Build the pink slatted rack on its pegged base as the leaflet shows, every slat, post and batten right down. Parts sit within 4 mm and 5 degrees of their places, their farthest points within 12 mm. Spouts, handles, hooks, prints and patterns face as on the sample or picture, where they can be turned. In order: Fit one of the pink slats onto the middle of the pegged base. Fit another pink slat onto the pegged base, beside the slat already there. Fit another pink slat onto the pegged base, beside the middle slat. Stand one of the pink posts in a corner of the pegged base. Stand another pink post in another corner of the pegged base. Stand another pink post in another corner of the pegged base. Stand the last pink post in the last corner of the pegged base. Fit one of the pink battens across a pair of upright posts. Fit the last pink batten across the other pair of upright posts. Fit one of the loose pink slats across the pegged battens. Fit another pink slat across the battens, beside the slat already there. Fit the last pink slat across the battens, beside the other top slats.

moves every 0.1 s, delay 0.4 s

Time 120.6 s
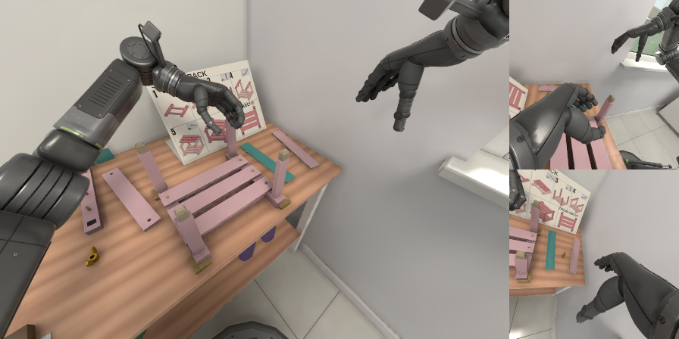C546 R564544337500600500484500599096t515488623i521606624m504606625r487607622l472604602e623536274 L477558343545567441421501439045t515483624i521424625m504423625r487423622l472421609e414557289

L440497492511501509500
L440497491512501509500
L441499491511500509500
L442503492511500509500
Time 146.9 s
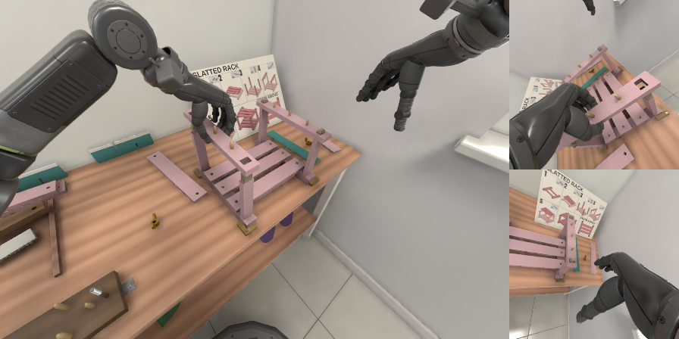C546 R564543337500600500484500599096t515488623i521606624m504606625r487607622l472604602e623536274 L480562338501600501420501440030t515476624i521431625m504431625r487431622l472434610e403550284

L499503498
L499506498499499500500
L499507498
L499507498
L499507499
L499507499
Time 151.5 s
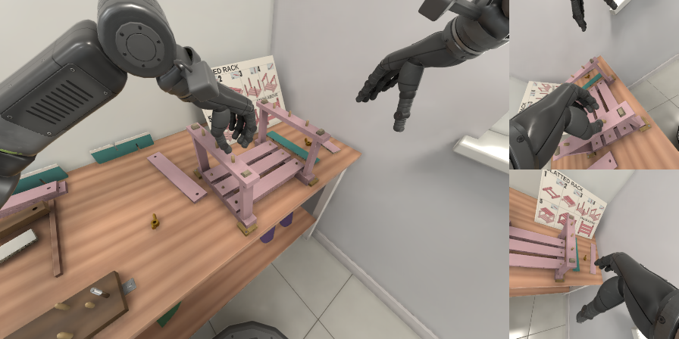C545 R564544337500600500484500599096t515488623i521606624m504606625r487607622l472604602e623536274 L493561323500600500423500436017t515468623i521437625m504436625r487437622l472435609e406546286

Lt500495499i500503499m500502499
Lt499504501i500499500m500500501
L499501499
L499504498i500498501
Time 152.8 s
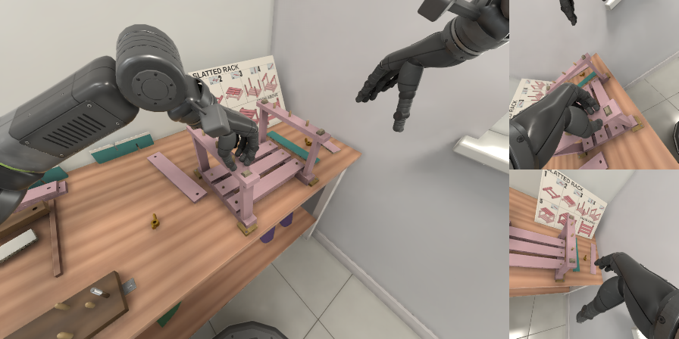C545 R564544337500600500484500599096t515488623i521606624m504606625r487607622l472604602e623536274 L493568321501600500423501436016t515469624i521438625m504438625r487437622l472435609e405550285

L497521499t501493498i500504499m500501499
L496520499498501502500t502490497i500504499
L496520499t501491498m500501500
Lt502489497i500505499m500501500
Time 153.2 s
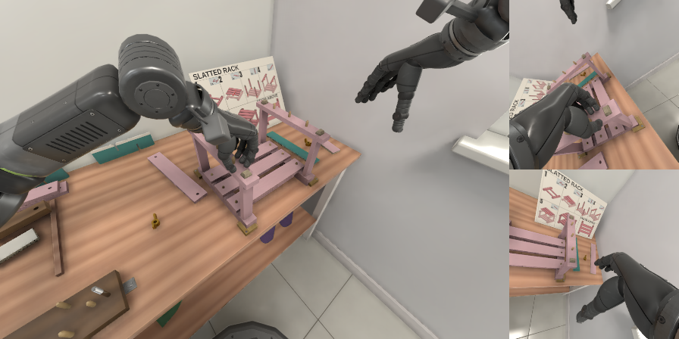C545 R564544338500600500484500599096t515488623i521606624m504606625r487607622l472604602e623536275 L493570322502600502424503436017t514470624i521438625m504438625r487438622l472436609e404552286

Lt502486496i500507499m500502500
hold
hold
L498517499t501490497i499505499m500499500r500499500l500499500
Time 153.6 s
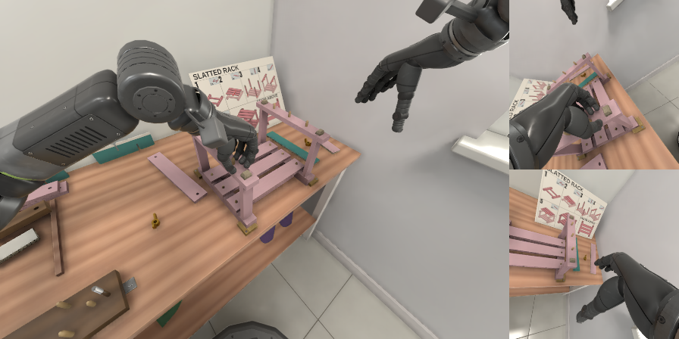C545 R564544338500600500484500599096t515488623i521606624m504606625r487607622l472604602e623536275 L493570322503600502423504436016t515469624i521437625m504440624r487442622l472440609e403553286

L498514499498500503500t501498500i499500501m500495501r500494500l500494500
L498508499499500502500t500505500i500495501m500492501r500491500l500492500
L499500499500500501500t501506501i500494501m500492501r500491500l500491500
L499491499t501507501i500493501m500493501
L500483499501500500500i500493501m500495501
L500481498t500502500i500498500m500499500
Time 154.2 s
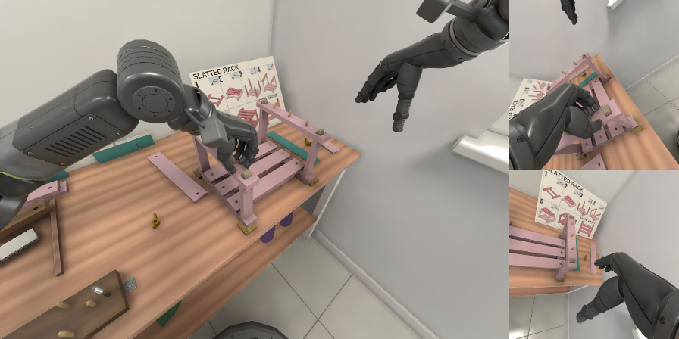C545 R564544337500600500484500599096t515488623i521606624m504606625r487607622l472604602e623536275 L493570322503600502424503436017t514470624i521437625m504438624r487438622l472436609e403553285

L500486497t500499500m500501500
L499493498i500501500
Li500501500m500501500
hold
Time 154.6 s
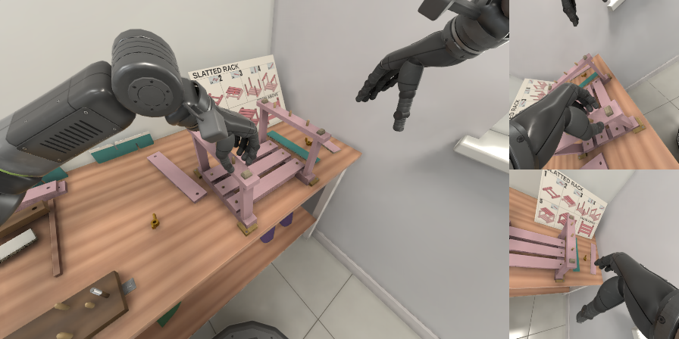C546 R564544337500600500484500599096t515488623i521606624m504606625r487607622l472604602e623536274 L493566321503600502424504436031t515476625i521430625m504430625r487431622l472429609e404550285

hold
hold
hold
L495497499500498500500t500502500i500498500m500498500r500497500l500497500e497495498
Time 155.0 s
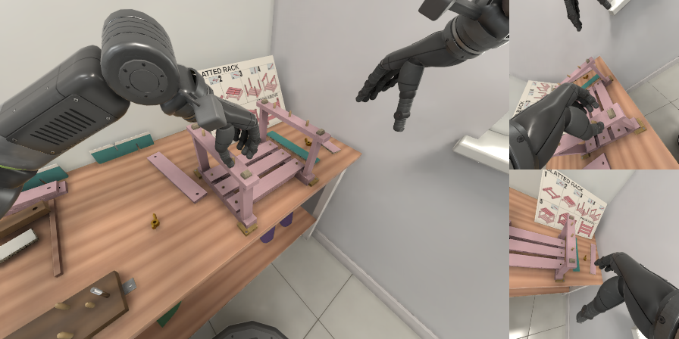C545 R564544337500600500484500599096t515488623i521606624m504606625r487607622l472604602e623536274 L493563321503600503424504436029t515475625i521431625m504431625r487431622l472429609e404549285

L490494499500496500500
L481488499500492500500t500505500i500496500m500496500r500496500l500496500
L472482499499489499500t500502500i500498500m500498500r500499500l500499500
L461476499499485499500t500507500i500494500m500494500r500494500l500494500
L454472499499481499500t500511500i500489500m500489500r500489500l501491500
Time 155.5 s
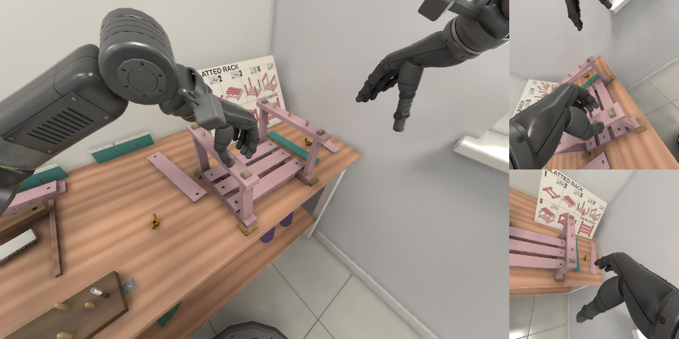C545 R564544337500600500484500599096t515488623i521606624m504606625r487607622l472604602e623536274 L492563321503600503425504434031t515476625i521430625m504430625r487429622l472427609e403548284

L450469499500479499500
L449470500500479499500l500495500
L448472500499479500500i500498500m500498500l500496500
L447475500499480500500e479487476
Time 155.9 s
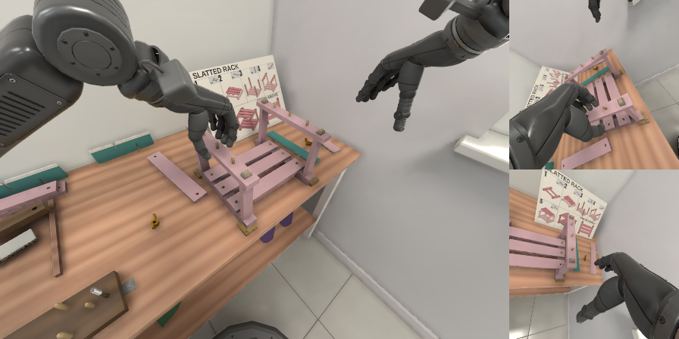C545 R564544337500600500484500599096t515488623i521606624m504606625r487607622l472604602e623536274 L478554321503600502440504420046t515483625i521423625m504423625r487422622l472420609e395543278

L447484500499482500500l500499500e478493475
L445493500500484500500t500501500e477499473
L444505500500487500500
L443512501500488501500
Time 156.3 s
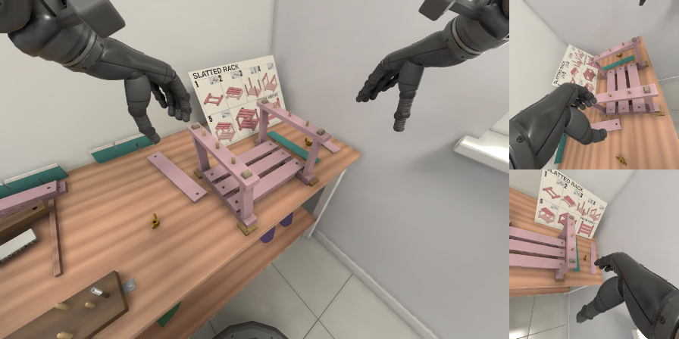C545 R564544337500600500484500599096t515488623i521606624m504606625r487607622l472604602e623536274 L458543322504600502465504407057t515489625i521417625m504417625r487417622l473414609e387538270

L443519500500490501500
L443520500500490501500
L443521501501490501500
L443521501500490501500
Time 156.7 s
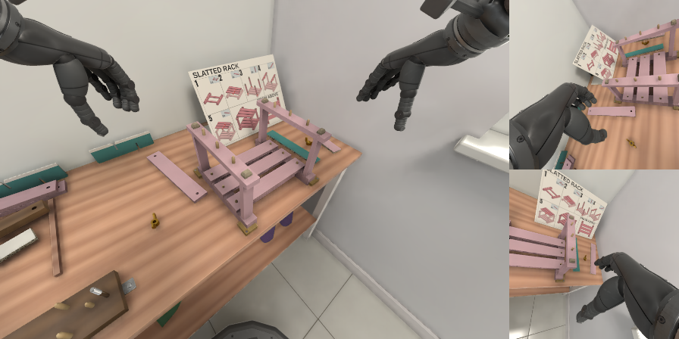C546 R564543337500600500484500599096t515488623i521606624m504606625r487607622l472604602e623536274 L433545322503600503486503401058t515490625i521417625m504417625r487417622l473414609e377540258

L443521501500490501500
L443521501500490501500e488509468
L443521501501490501500
L443521501501490501500
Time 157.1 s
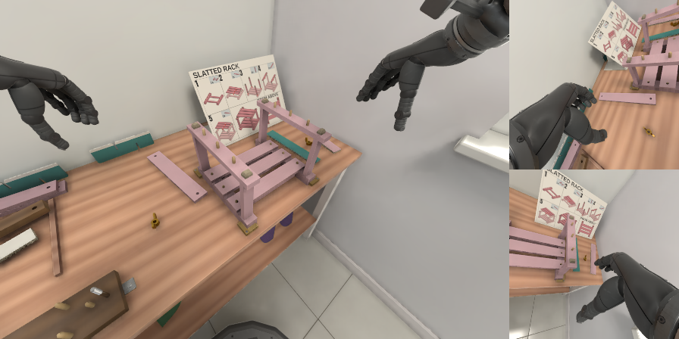C545 R564543337500600500484500599096t515488623i521606624m504606625r487607622l472604602e623536274 L413552323502600504498504400058t515490625i521417625m504417625r487417622l473414609e369547245

L444522501500490501500
L443521501500490501500
L443521500500490501500
L444521498501490501500
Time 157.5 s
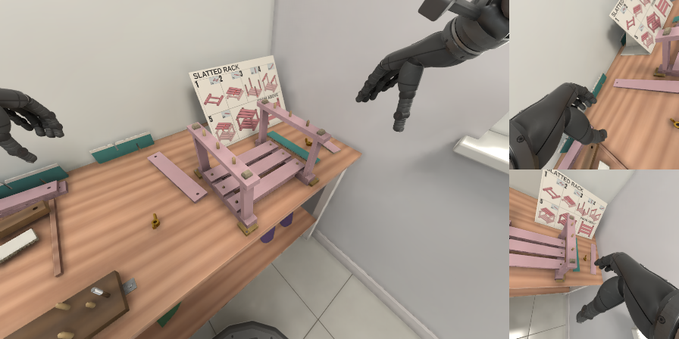C545 R564544337500600500484500599096t515488623i521606624m504606625r487607622l472604602e623536274 L388562324500600504513504401058t515490625i521417625m504417625r487417622l473414609e365551234

L444521496500490501500
L444521494500489501500
L445522491500489501500
L446523489500490501500
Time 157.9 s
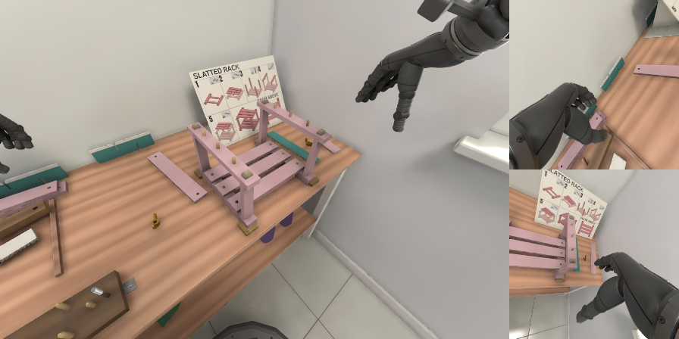C545 R564544337500600500484500599096t515488623i521606624m504606625r487607622l472604602e623536274 L365571324499600504526504404058t515490625i521417625m504417625r487417622l473414609e364553227

L445523487500490500500
L446522486500490500500e499499494
L447522486501489500500
L448521486501489501500
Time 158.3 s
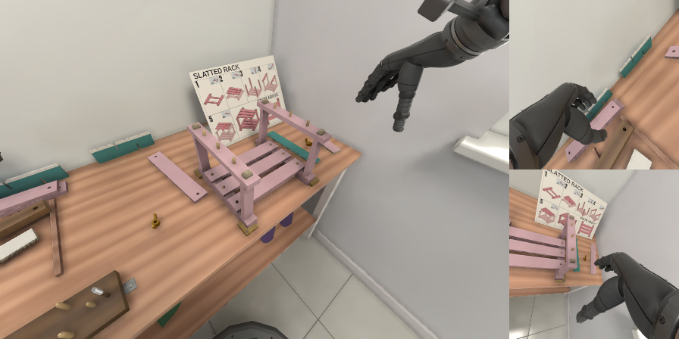C545 R564544337500600500484500599096t515488623i521606624m504606625r487607622l472604602e623536274 L343581321498600503540504408058t515490625i521417625m504417625r487417622l473414609e364555223

L452523487500491501500
L459523490500492500500
L471520493500494500500
L481517495500496501500
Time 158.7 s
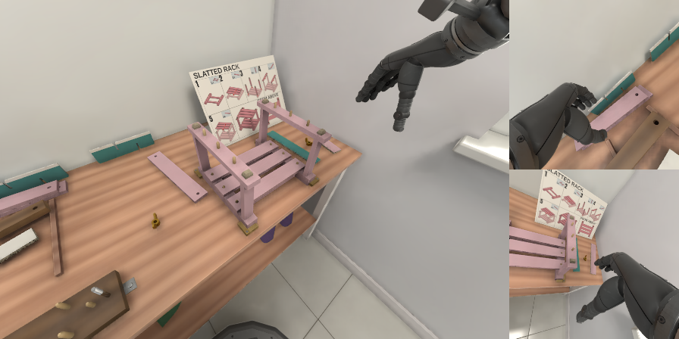C545 R564544337500600500484500599096t515488623i521606624m504606625r487607622l472604602e623536274 L324589316498600503551504414058t515490625i521417625m504417625r487417622l473414609e363555221

L490511496500498501500
L497507498
hold
hold
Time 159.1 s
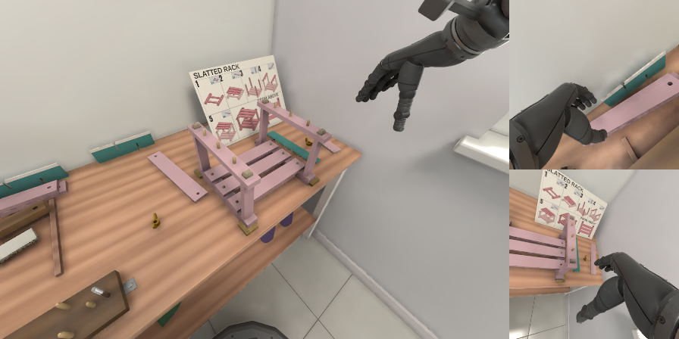C545 R564543337500600500484500599096t515488623i521606624m504606625r487607622l472604602e624536274 L310598313498600503559503419058t515490625i521417625m504417625r487417622l473414609e364557224

L501499499
hold
hold
hold
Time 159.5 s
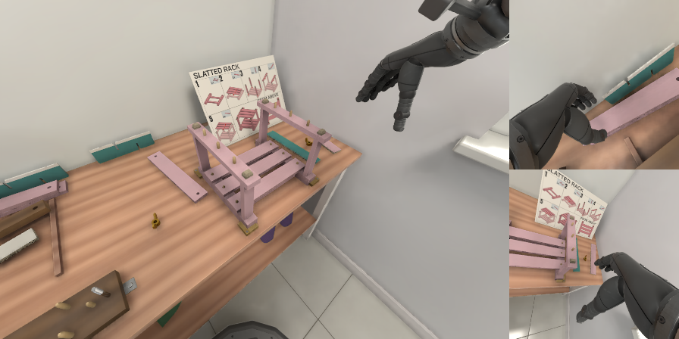C545 R564543337500600500484500599096t515488623i521606624m504606625r487607622l472604602e623536274 L310600313498600503559503419058t515490625i521417625m504417625r487417622l473414609e364558225

hold
L503497500
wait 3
L501501499
L501505499
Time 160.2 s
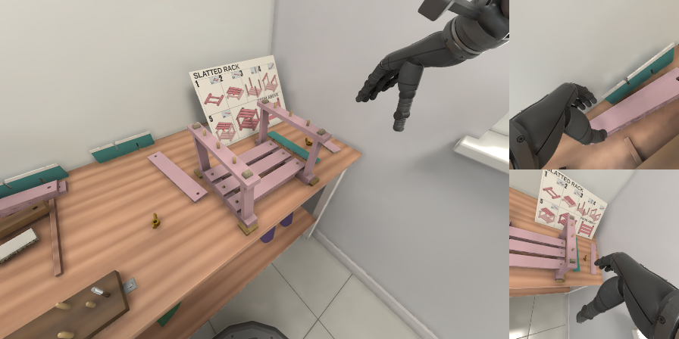C545 R564544337500600500484500599096t515488623i521606624m504606625r487607622l472604602e623536274 L310600313498600503559503419058t515490625i521417625m504417625r487417622l473414609e364558224

L501513499
L501519499
L501521499
L501520499
